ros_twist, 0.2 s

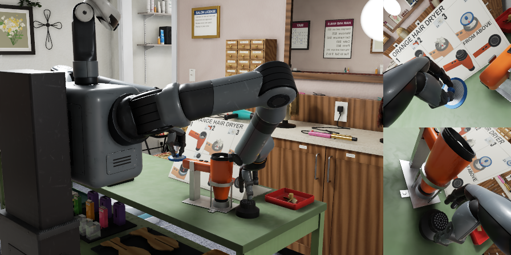R 540 -180 898, 2 -1 -100, 70 72 1, 71, tips 17 3 123, 28 90 125, 6 91 125, -13 40 66. L 552 161 979, 6 0 -100, -99 9 -6, 1, tips 16 -33 123, 24 -57 125, 6 -44 65, -13 -42 58. Base. Camera -611 -954 1373, 73 66 -18, 67 -75 0

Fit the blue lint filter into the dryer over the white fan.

right_twist: {linear: {x: 0.000, y: 0.000, z: 0.000}, angular: {x: 0.00, y: 0.00, z: 0.00}}
right_gripper: {position: 0.071}
right_thumb: {thumb_x: 0.000, thumb_y: 0.000, thumb_z: 0.000}
right_index: {index_x: 0.000, index_y: 0.000, index_z: 0.000}
right_middle: {middle_x: 0.000, middle_y: 0.000, middle_z: 0.000}
right_ring: {ring_x: 0.000, ring_y: 0.000, ring_z: 0.000}
left_twist: {linear: {x: -0.004, y: -0.104, z: 0.202}, angular: {x: -0.01, y: -0.01, z: -0.15}}
left_gripper: {position: 0.000}
left_thumb: {thumb_x: 0.000, thumb_y: 0.000, thumb_z: 0.000}
left_index: {index_x: 0.000, index_y: 0.000, index_z: 0.000}
left_middle: {middle_x: 0.000, middle_y: -0.003, middle_z: -0.005}
left_ring: {ring_x: 0.000, ring_y: 0.000, ring_z: 0.000}
cmd_vel: {linear: {x: 0.000, y: 0.000}, angular: {z: 0.00}}
